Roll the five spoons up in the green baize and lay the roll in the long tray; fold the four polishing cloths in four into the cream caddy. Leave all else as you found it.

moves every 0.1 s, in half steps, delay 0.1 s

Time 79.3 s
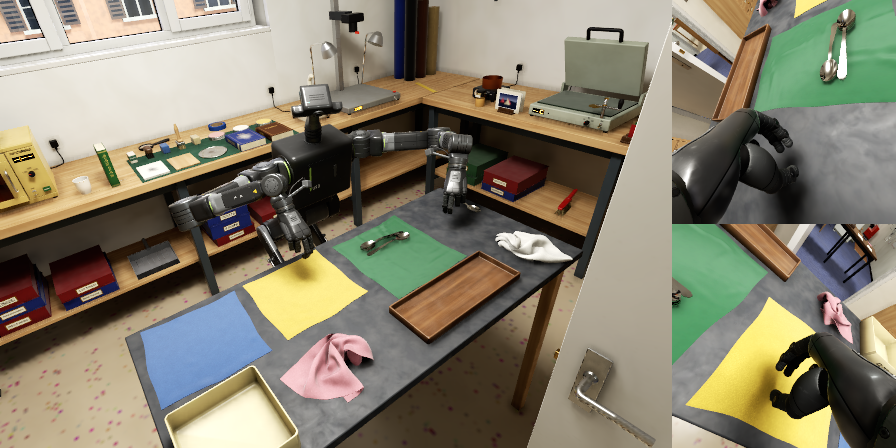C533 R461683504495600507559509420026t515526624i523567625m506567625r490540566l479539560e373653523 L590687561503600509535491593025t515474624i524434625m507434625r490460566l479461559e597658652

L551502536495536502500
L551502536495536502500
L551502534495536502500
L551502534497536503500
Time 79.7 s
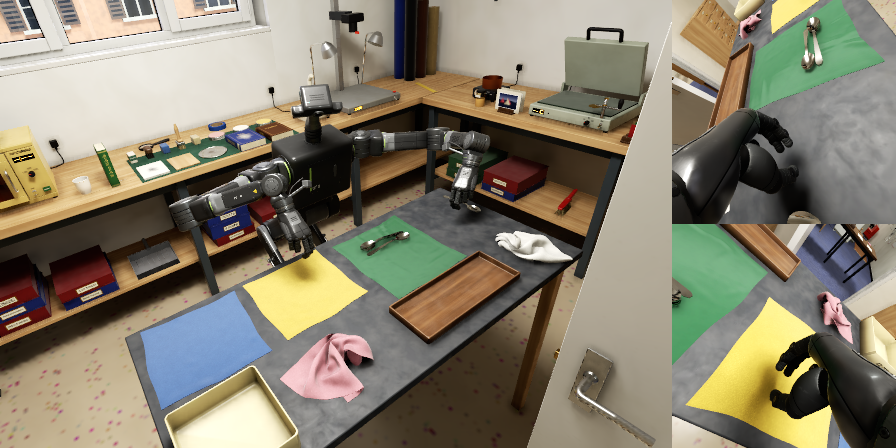C533 R461683504495600507559509420026t515526624i523567625m506567625r490540566l479539560e373653523 L600687567503600504557495582025t515474624i524434625m507434625r490460566l479461559e597659655

L551502534497536503500
L547504533497534503500
L542506531497530503500
L534512523499524502500
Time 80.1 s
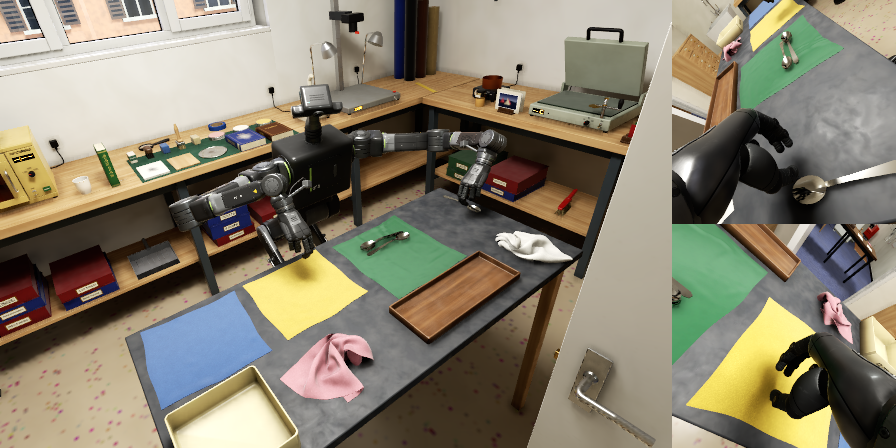C533 R461683504495600507559509420026t515526624i523567625m506567625r490540566l479539560e373653523 L610688573501600500575499566025t515474624i524434625m507434625r490460566l479461559e597660652

L523518517500516500500
L514522509500508500500
L504522506500504500500
L499516502e499500502
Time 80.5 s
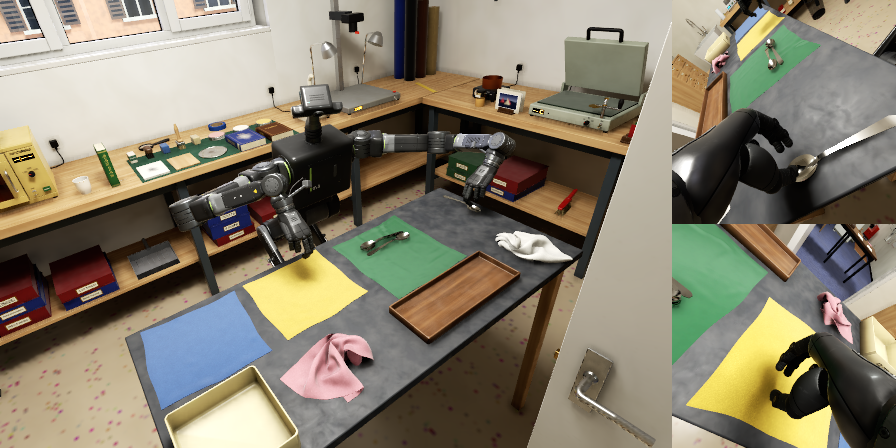C533 R461683504495600507559509420026t515526624i523567625m506567625r490540566l479539560e373653523 L616692577500600500582501557025t515474624i524434625m507434625r490460566l479461559e597661649

L497512501
hold
hold
hold
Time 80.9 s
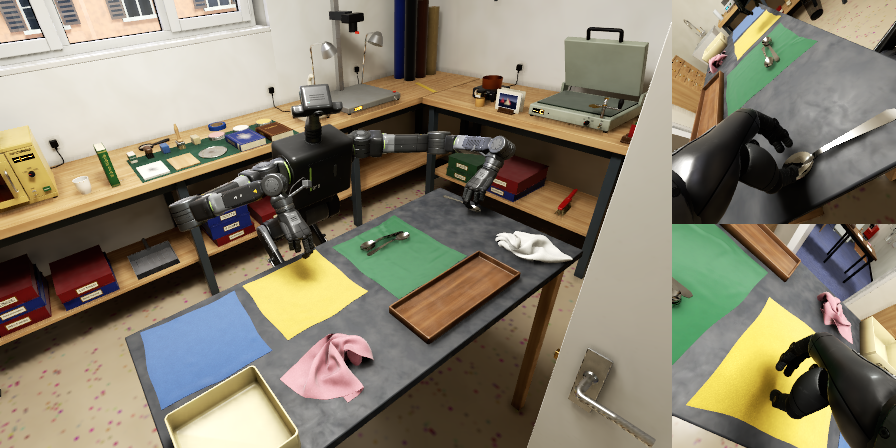C533 R461683504495600507559509420026t515526624i523567625m506567625r490540566l479539560e373653523 L616695577500600500583500556025t515474624i524434625m507434625r490460566l479461559e597662650

hold
hold
hold
L498498499
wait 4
L497500501
L497504501
L499508502
L499512502
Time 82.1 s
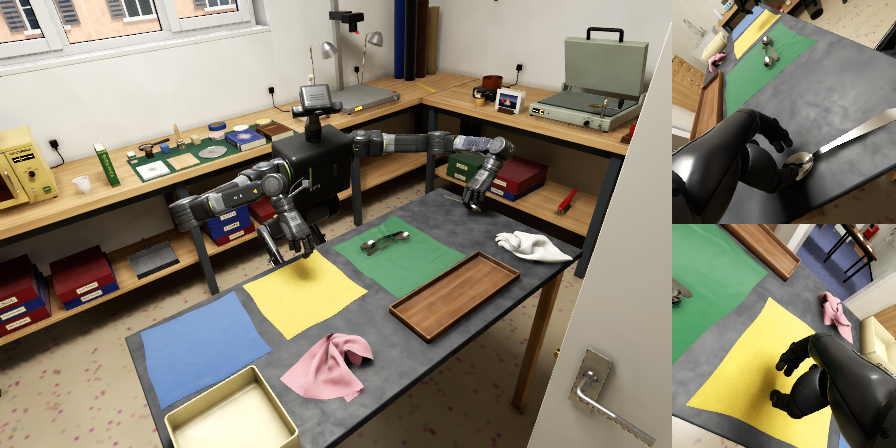C533 R461683504495600507559509420026t515526624i523567625m506567625r490540566l479539560e373653523 L616696577500600500583500556025t515474624i524434625m507434625r490460566l479461559e597662650

L499514502
L497512501
L498510499
L499506502
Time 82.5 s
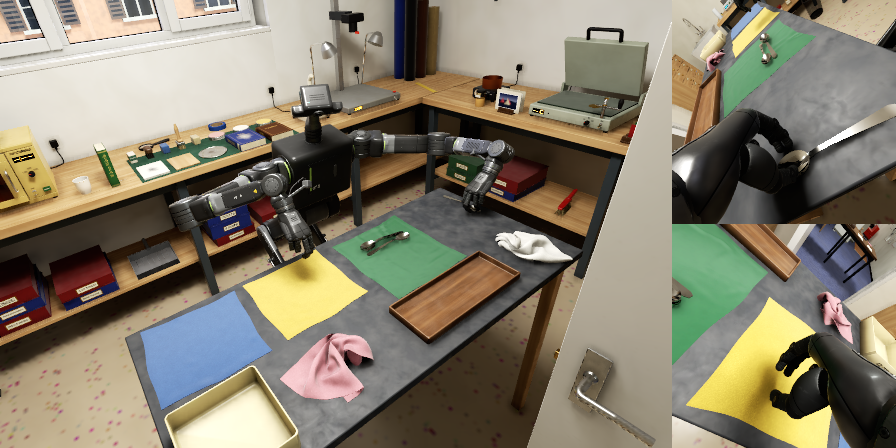C533 R461683504495600507559509420026t515526624i523567625m506567625r490540566l479539560e373653523 L616699577500600500583500556025t515474624i524434625m507434625r490460566l479461559e597663650

L499504502
hold
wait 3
Lt500495500i500504500m500504500
hold
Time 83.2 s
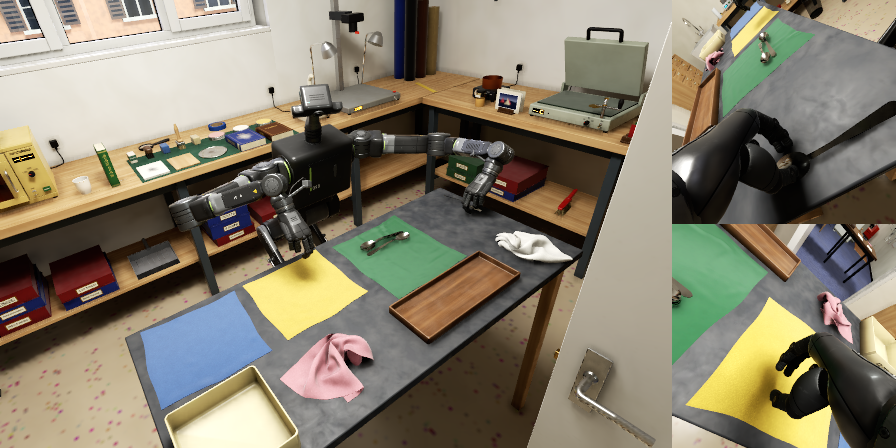C533 R461683504495600507559509420026t515526624i523567625m506567625r490540566l479539560e373653523 L616699577500600500583500556025t515474624i524434625m507434625r490460566l479461559e597664650

Lt500495500m500504500
Lt500495500i500504500m500504500
Lt500496500i500504500m500504500
Lt500495500i500504500m500504500
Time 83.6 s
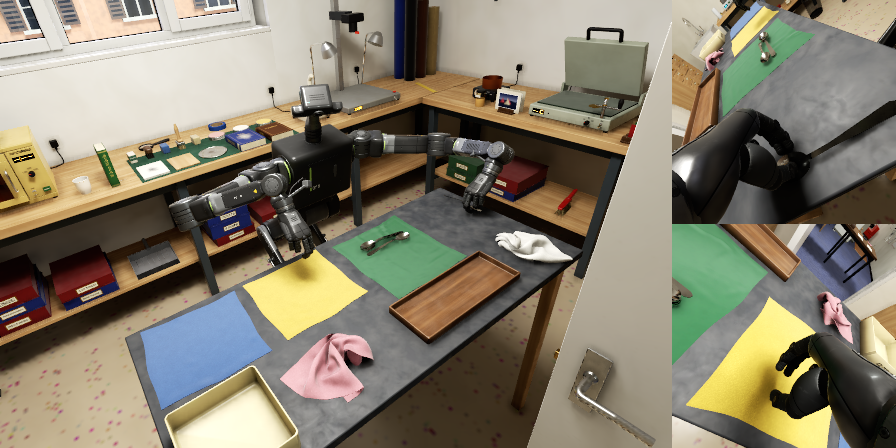C533 R461683504495600507559509420026t515526624i523567625m506567625r490540566l479539560e373653523 L616700577500600500583500556013t515467624i524439625m507439625r490460566l479461559e597664650

Lt500496500i500504500m500504500
Lt500495500i500504500m500502500
Lt500494500i500504500m500499500
Lt500494500i500499500
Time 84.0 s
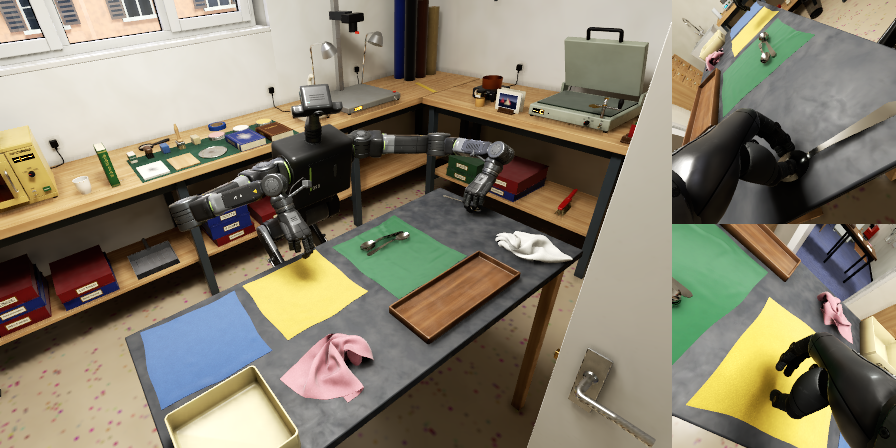C533 R461683504495600507559509420026t515526624i523567625m506567625r490540566l479539560e373653523 L616699577500600500583500556007t515464625i524442625m507442625r490460566l479461559e597664650

Li500501500m500501500
Lt500492497i499504499m499504499r500500499
Lt501487494i498508497m499508497r500500497l500500497
Lt502483492i498510496m499509496
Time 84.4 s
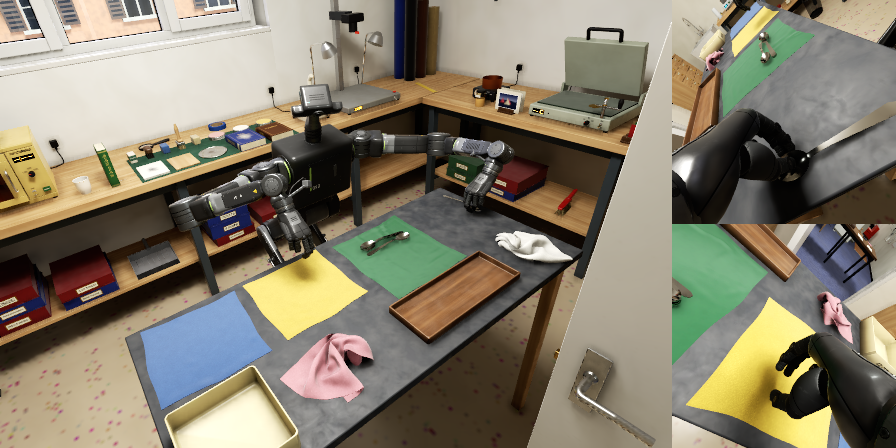C533 R461683504495600507559509420026t515526624i523567625m506567625r490540566l479539560e373653523 L616699577500600500583500556002t515460625i524443626m506442625r490460566l479461559e597664650

Lt502486494r500500497
Li498509497m500508497r500500497l501499498
Lt501488495l501499498
Lr500500497l501499498
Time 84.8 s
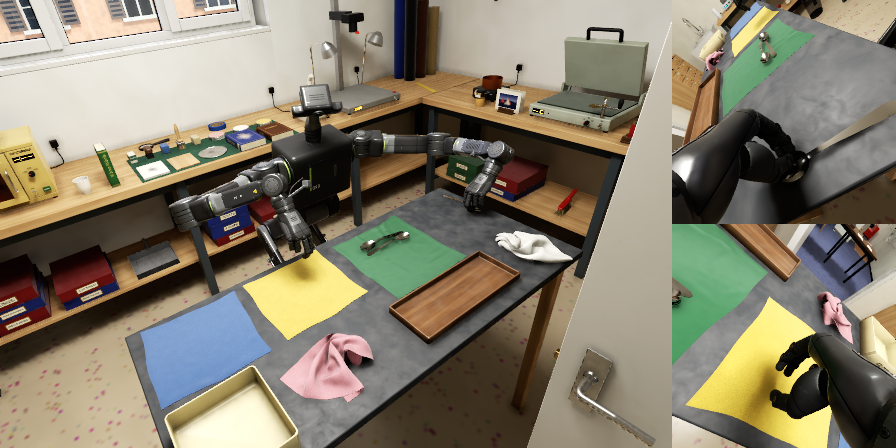C533 R461683504495600507559509420026t515526624i523567625m506567625r490540566l479539560e373653523 L615699577500600500583500556000t515457623i523444625m506444625r490460561l479460555e597664650

Lr500500497l500500498
hold
Lr500499497l500500498
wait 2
Lm499507496r500499499l500499499
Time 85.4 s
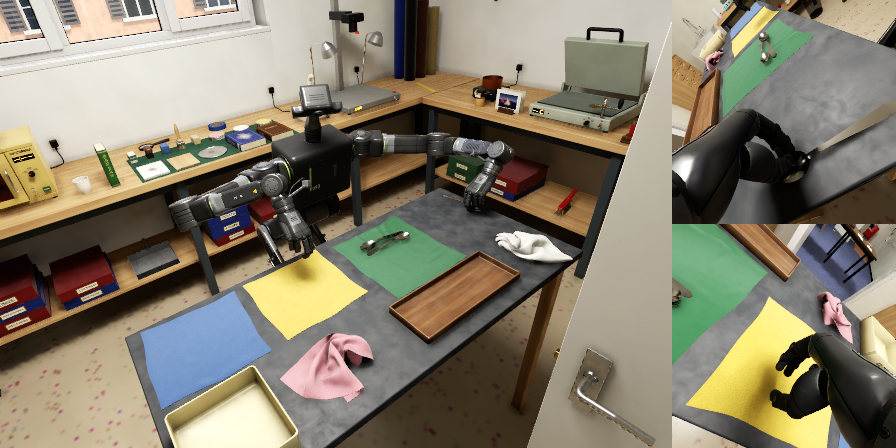C533 R461683504495600507559509420026t515526624i523567625m506567625r490540566l479539560e373653523 L615699577500600500583500556000t515457623i523444625m507444625r490459557l479460552e597664650

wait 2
Lt501488496r499499499l500499499
L499498502
L499496502
L499494502
L499490502
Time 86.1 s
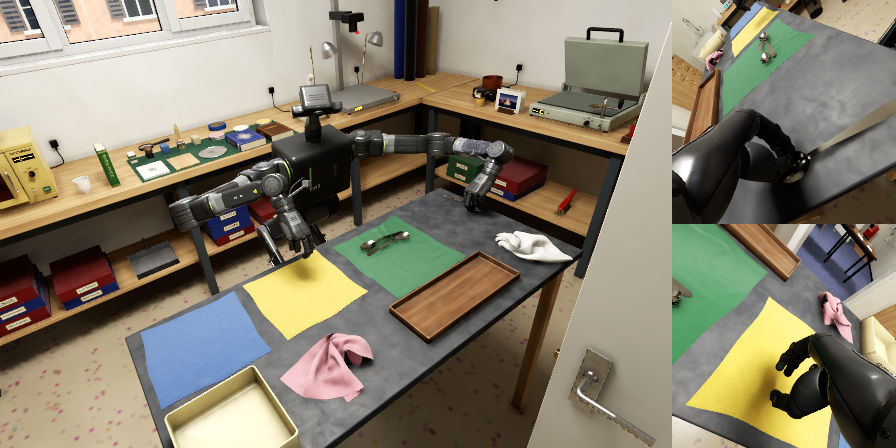C533 R461683504495600507559509420026t515526624i523567625m506567625r490540566l479539560e373653523 L615699577500600500583500556000t515458623i523445625m506444625r490458556l478458551e597663650

L499486502
L500482500
L498480499
L498478499
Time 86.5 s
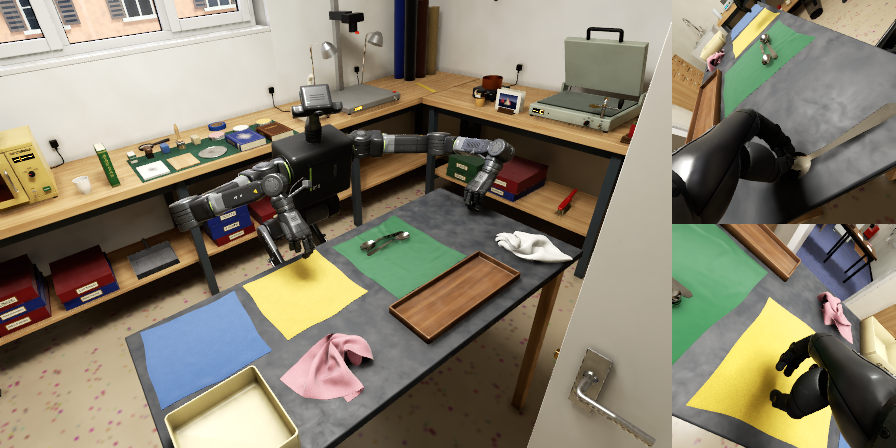C533 R461683504494600507559509420026t515526624i523567625m506567625r490540566l479539560e373653523 L616697577500600500583500556000t515458624i523446625m506445624r490458556l478458551e597663650

L497474501
L496472500500498500500
L492470499500496500500t501486495i499506498m500505498r500499500
L487470495500490500500
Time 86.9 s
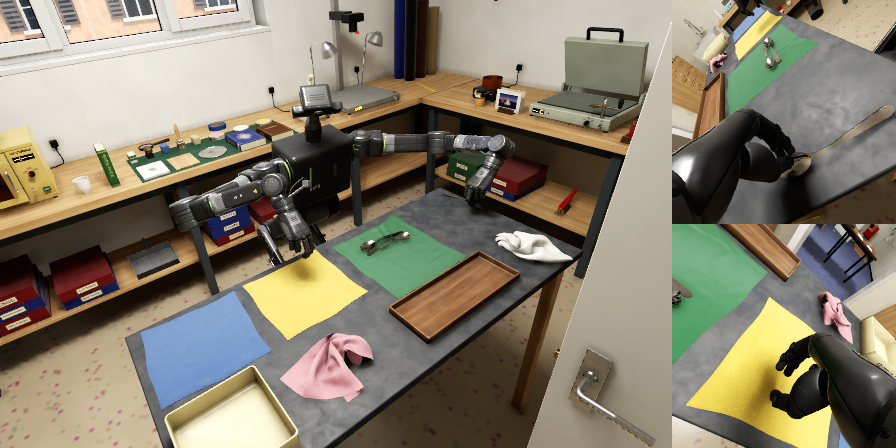C533 R461683504495600507559509420026t515526624i523567625m506567625r490540566l479539560e373653523 L615693577500600500583500556000t515458624i523446625m506446623r490458556l478458551e597661649

L480468490500486500500
L475466488500480500500
L469466486500476500500
L462472481501474498500e500486522
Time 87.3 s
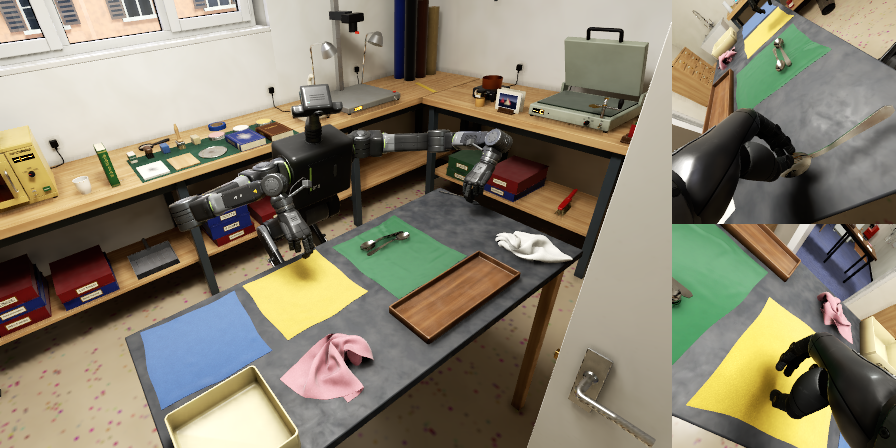C533 R461683504495600507559509420026t515526624i523567625m506567625r490540566l479539560e373653523 L612687575500600500577500563000t515457624i523446625m506445624r490457556l478458551e597660651

L457478477501472496500e501490515
L452486473503468497500e500494511
L447492469505466498500e500494506
L444498468506466496500
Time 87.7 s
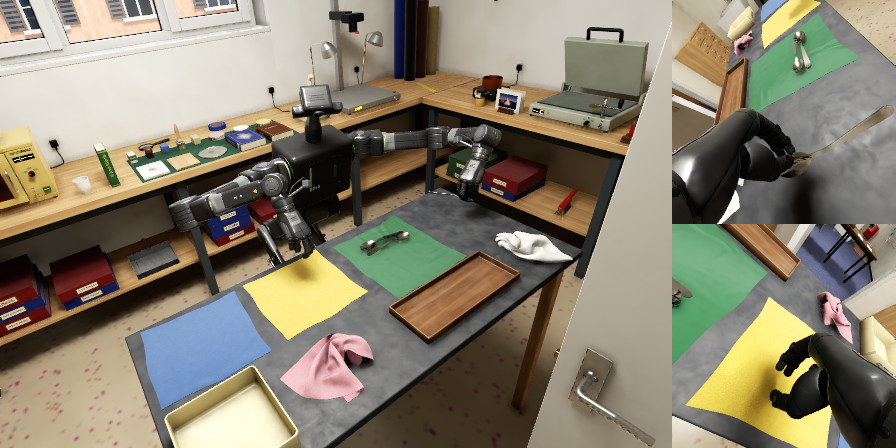C533 R461683504495600507559509420026t515526624i523567625m506567625r490540566l479539560e373653523 L604683570502600501564498577000t515457624i523446625m506445624r490457556l478458551e597658655

L442498466507466494500
L442500466508464497500
L442500466508464497500
L442500466508464497500
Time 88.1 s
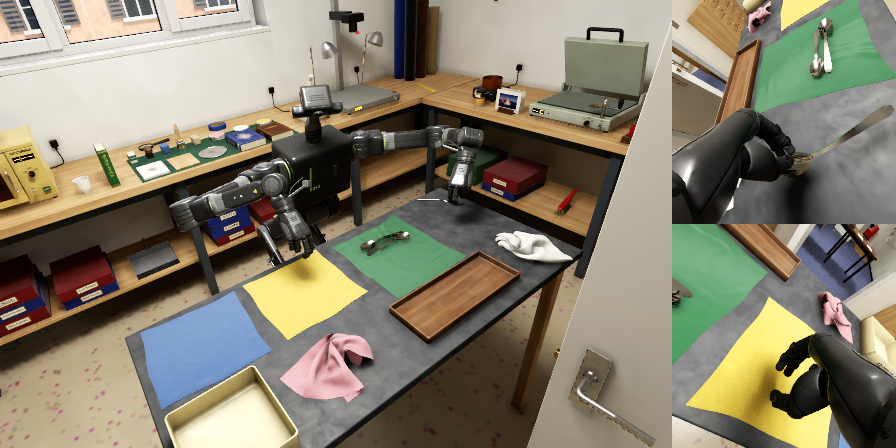C533 R461683504495600507559509420026t515526624i523567625m506567625r490540566l479539560e373654523 L592683563504600508540491591000t515457624i523446625m506445624r490457556l478458551e597656652

L444500466510464497500
L442500466509464499500
L442500466509464499500e496480454
L444500466507466498500
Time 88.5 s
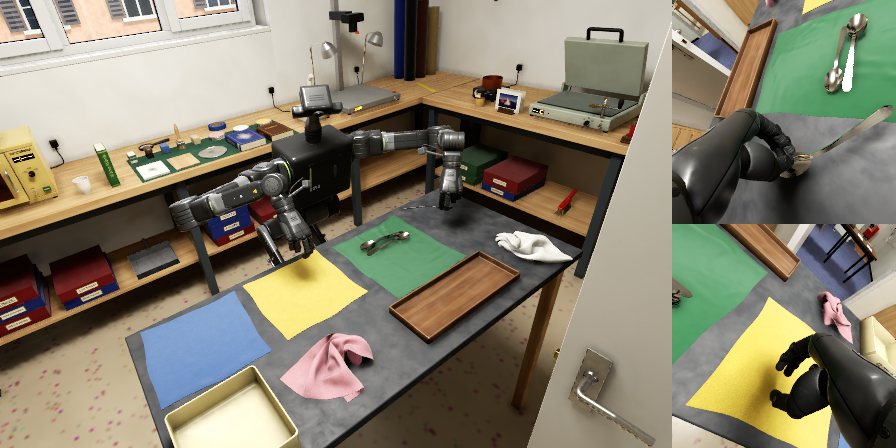C533 R461683504495600507559509420026t515526624i523567625m506567625r490540566l479539560e373654523 L582684557503599514520485597000t515457624i523446625m506445624r490457556l478458551e597655646

L446498467509466499500
L444502466509464499500
L444500466508464501500
L444500466508464501500
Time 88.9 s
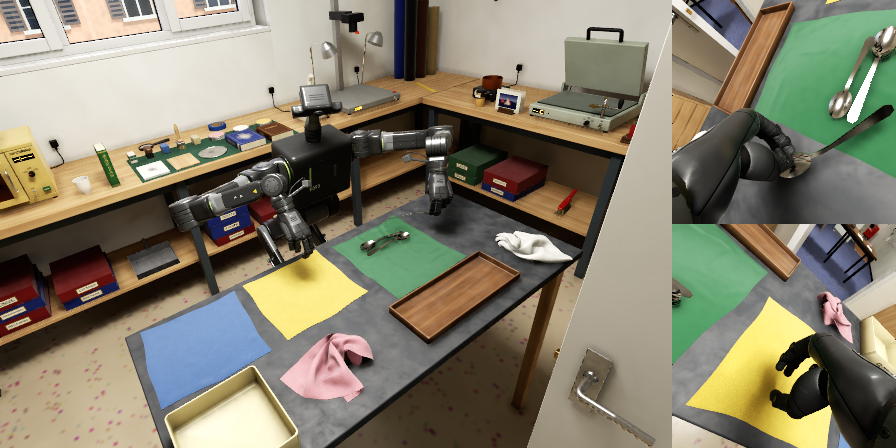C533 R461683504495600507559509420026t515526624i523567625m506567625r490540566l479539560e373653523 L571684550500598521497479598000t515457624i523446625m506445624r490457556l478458551e596651636

L446500467508464501500
L446500467507464503500e476476433
L446500467509464504500
L447500469509466504500
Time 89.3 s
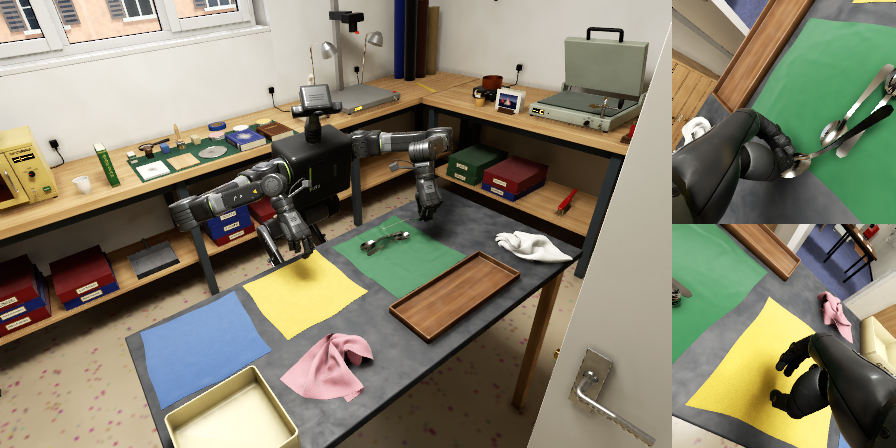C533 R461683504495600507559509420026t515526624i523567625m506567625r490540566l479539560e373654523 L559685543492596526471473592000t515457624i523446625m506445624r490457556l478458551e590647620

L449502470507468503500
L458506476506472502500
L467508481506478502500
L480512490504486501500
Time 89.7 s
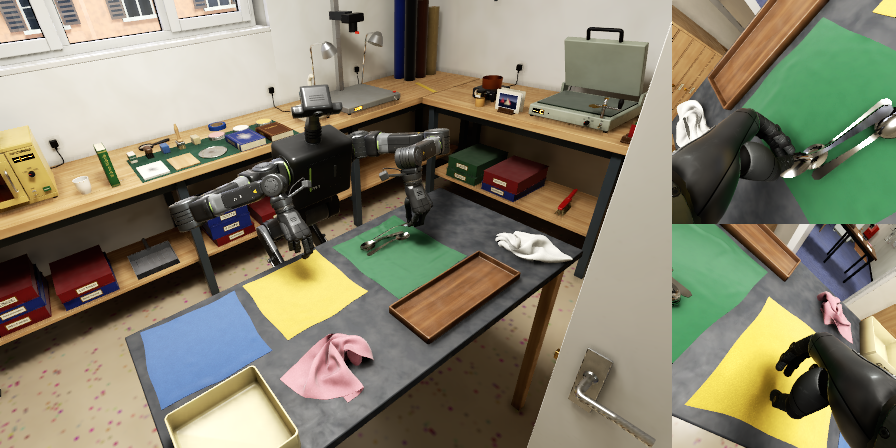C533 R461683504495600507559509420026t515526624i523567625m506567625r490540566l479539560e373653523 L549686537484595529453467582000t515457624i523446625m506445624r490457556l478458551e585645610

L489518496
L497518501500498500500
L499516502
L499512502i499508497m500505499
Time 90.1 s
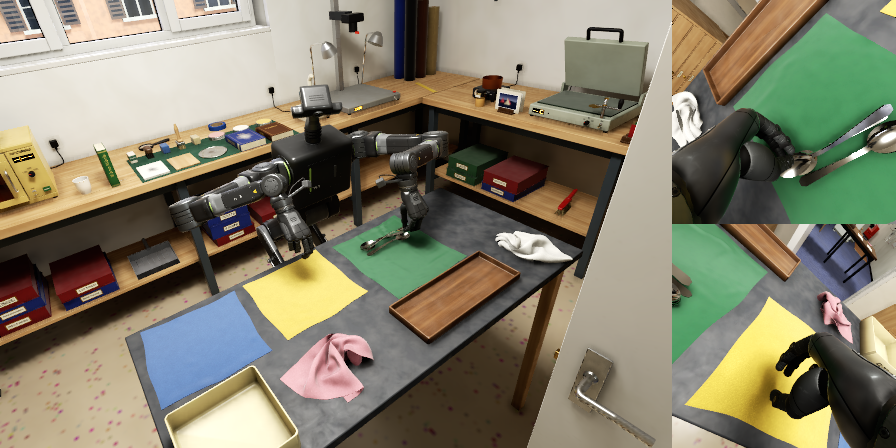C533 R461683504495600507559509420026t515526624i523567625m506567625r490540566l479539560e373653523 L547689536483594529449466579000t515457624i523446625m506445624r490457556l478458551e584646608

L499508502
hold
hold
hold
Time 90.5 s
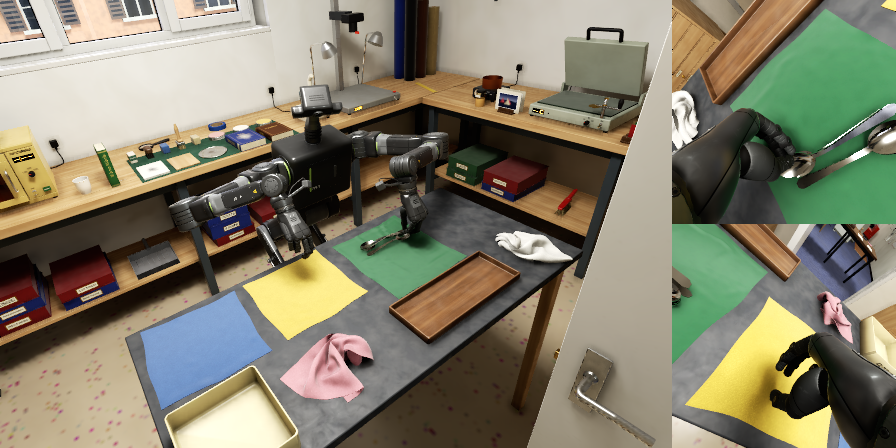C533 R461683504495600507559509420026t515526624i523567625m506567625r490540566l479539560e373653523 L547691535483594529449466579000t515458624i524447625m507446625r490457556l478458551e584647608

Li498506497m499505497
hold
L503498503
L502498505501500498500
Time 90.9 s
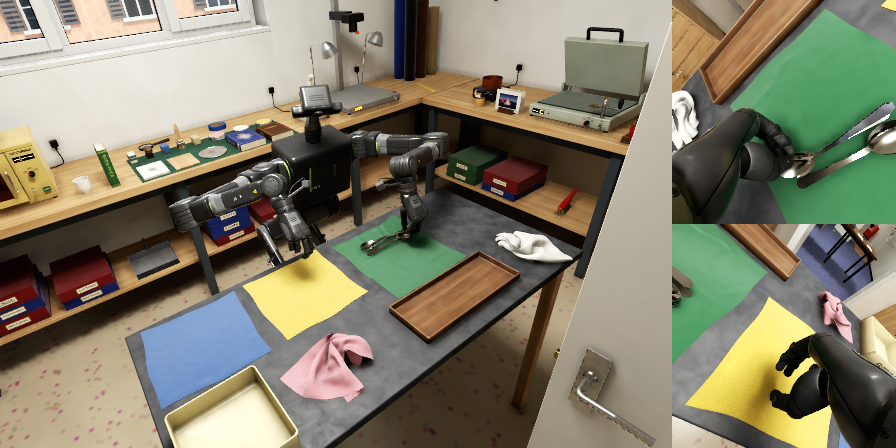C533 R461683504495600507559509420026t515526624i523567625m506567625r490540566l479539560e373653523 L547691536483594529449466579000t515458624i523446625m506446624r490457556l478458551e584648608

hold
L499496502500500500500
hold
L501498503
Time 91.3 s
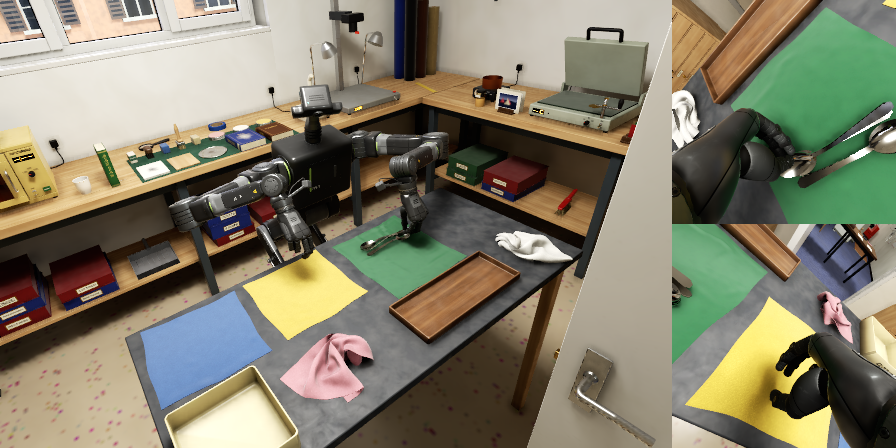C533 R461683504495600507559509420026t515526624i523567625m506567625r490540566l479539560e373653523 L547691536483594530449466579000t515458624i523446625m506446624r490457556l478458551e584647608

hold
L500500504
L501504503499500502500
L501508503497500503500
L501512503496500505500
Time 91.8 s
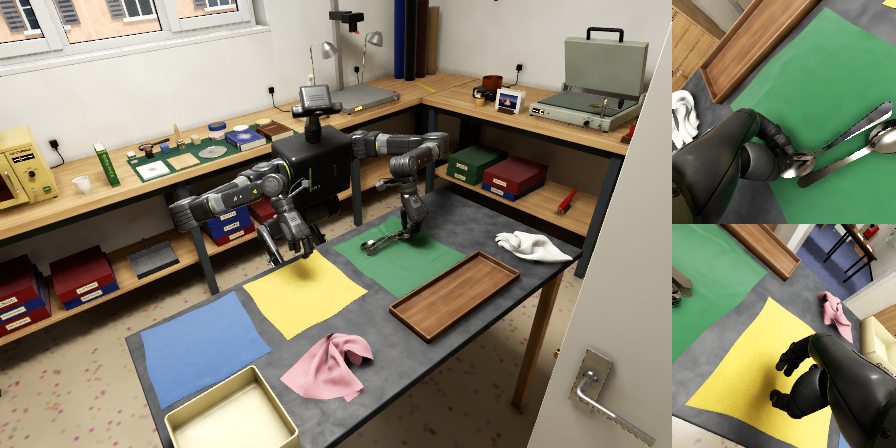C533 R461683504495600507559509420026t515526624i523567625m506567625r490540566l479539560e373653523 L547691536483594530449466579000t515458624i523446625m506446624r490457556l478458551e585648608

L502514505495500507500
L502516505
L500514504496502505500
L501510503
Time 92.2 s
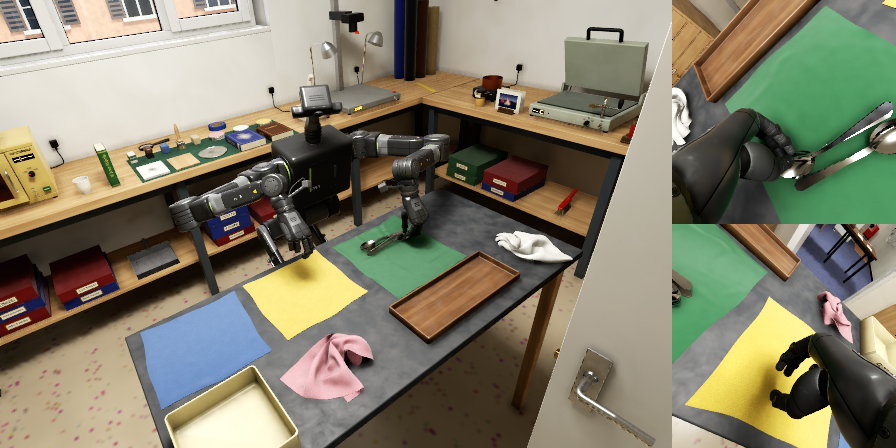C533 R461683504495600507559509420026t515526624i523567625m506567625r490540566l479539560e373653523 L547695536479594527451466580000t515458624i523446625m506446624r490457556l478458551e586651611

L501506503499500504500
L501502503
hold
hold
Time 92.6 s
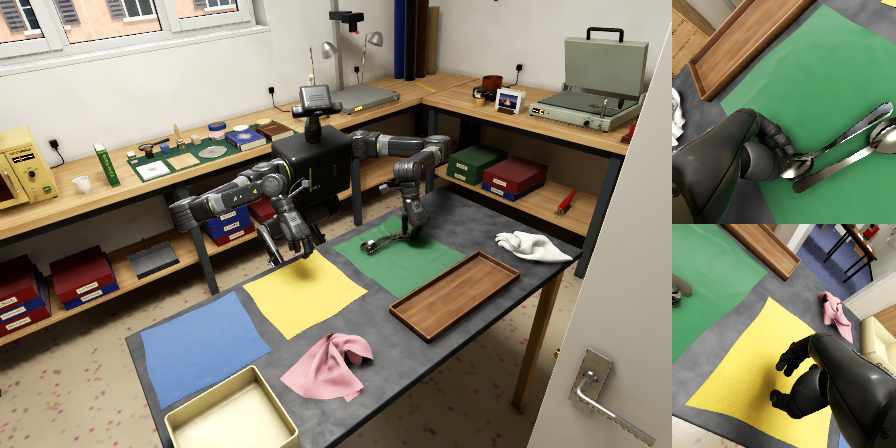C533 R461683504495600507559509420026t515526624i523567625m506567625r490540566l479539560e373653523 L547696536478594527452466580000t515458624i523446625m506446624r490457556l478458551e587652611

Rt500496500i500504500m500504500 Lt500489496i499505498m500503499
Rt500495500i500505500m500505500 Lt500496499i500502500m500501500
Lt500501500i500499500m500499500
Lt500501500i500499500m500499500
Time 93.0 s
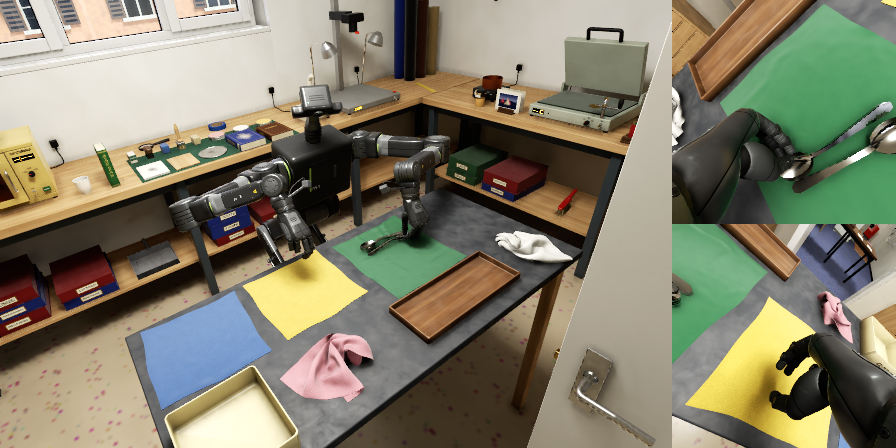C533 R461683504495600507559509420034t515523624i523571625m506571625r490540566l479539560e373654523 L547696536478594527452466580000t515458624i524446625m506445624r490457556l478458551e587652611

Lt500502500i500498500m500498500
Lt500502500i500498500m500497500
Lt500507500i500494500m500494500r500501501l500501501
Lt500513500i500489500m500488501r500500503l501502504
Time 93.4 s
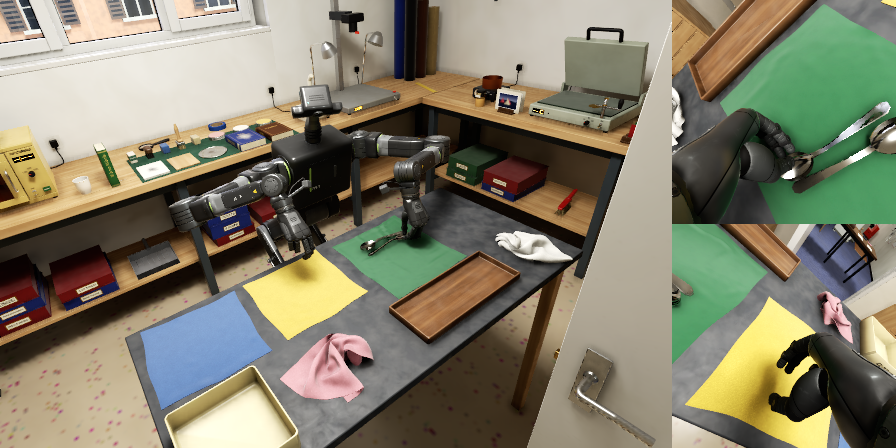C533 R461683504495600507559509420036t515521624i523572625m506572625r490540566l479539560e373654523 L547696536478594527452466580002t515460624i524444625m506443624r490457556l478458551e587652611

Lt500517500i500484500m500485501r500501504l500501503
Li500488500m500489501r500503504l501502506
Li500494500m500495500r500502506l500500503
Ll500500503
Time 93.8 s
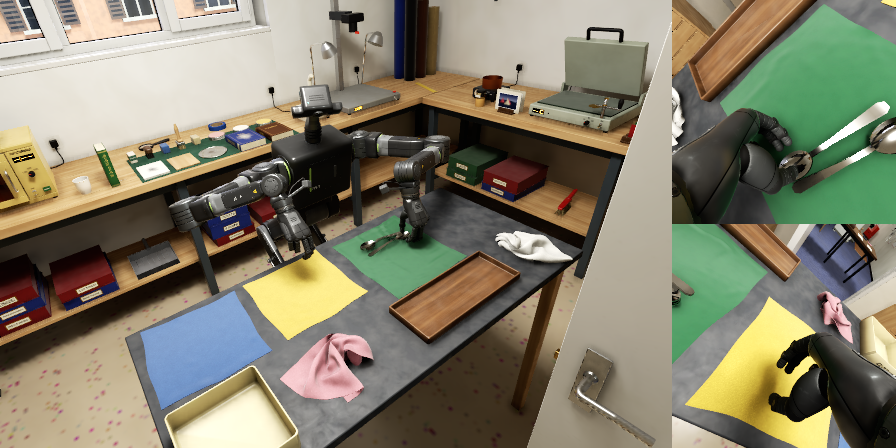C533 R461683504495600507559509420036t515521624i523572625m506572625r490540566l479539560e373653523 L547696536478594527452466581034t515477624i524428625m506428625r490459561l478460556e587652611

Lr500500504l500500502
hold
hold
Lr500500501l501500501
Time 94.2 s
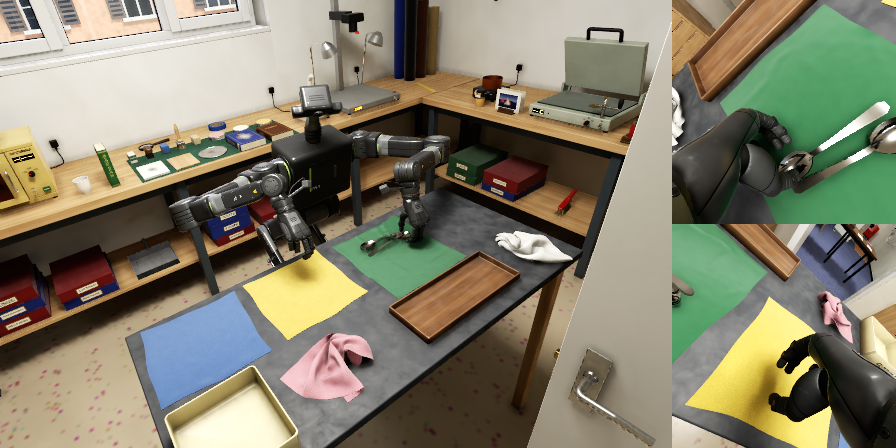C533 R461683504495600507559509420036t515521624i523572625m506572625r490540566l479539560e373653523 L547696536478594527452466580036t514479624i523428625m506428625r490460566l479461559e587652611

hold
Ll501501501
hold
L501496503498500499500
L501494503
R502498505 L502490501
R504498506 L502486501498500499500
R506498507 L502480501496500499500
